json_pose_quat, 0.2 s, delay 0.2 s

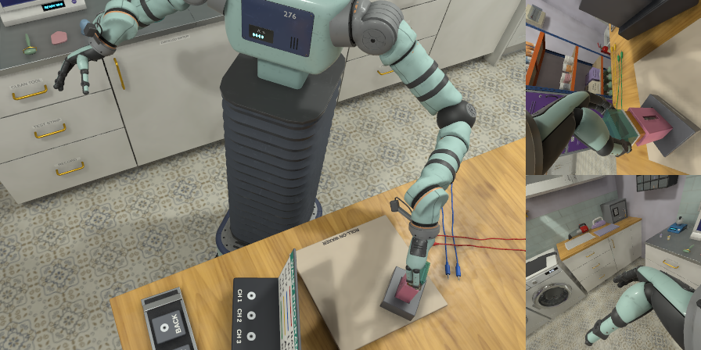R 405 -387 1259, 81 10 -58, -8 -96 -28, 81, tips 13 -10 103, 18 89 104, 3 90 105. L 415 517 1027, -9 37 -93, -100 0 10, 48, tips 10 -9 104, 18 -69 105, 4 -70 105. Base. Camera 986 329 2040, -55 -21 -81, -38 92 2
{"right": {"position": [0.405, -0.387, 1.259], "rotation": [0.108, -0.884, 0.101, -0.443], "gripper": 0.081, "thumb": [0.013, -0.010, 0.103], "index": [0.018, 0.089, 0.104], "middle": [0.003, 0.090, 0.105]}, "left": {"position": [0.415, 0.517, 1.027], "rotation": [0.098, -0.686, 0.701, 0.165], "gripper": 0.048, "thumb": [0.010, -0.009, 0.104], "index": [0.018, -0.069, 0.105], "middle": [0.004, -0.070, 0.105]}, "base": [0.000, 0.000, 0.000]}

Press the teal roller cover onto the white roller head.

{"right": {"position": [0.403, -0.390, 1.258], "rotation": [0.109, -0.884, 0.101, -0.444]}, "left": {"position": [0.412, 0.517, 1.017], "rotation": [0.097, -0.689, 0.698, 0.166], "gripper": 0.033, "thumb": [0.016, -0.043, 0.095], "index": [0.017, -0.049, 0.101], "middle": [0.003, -0.058, 0.103]}}
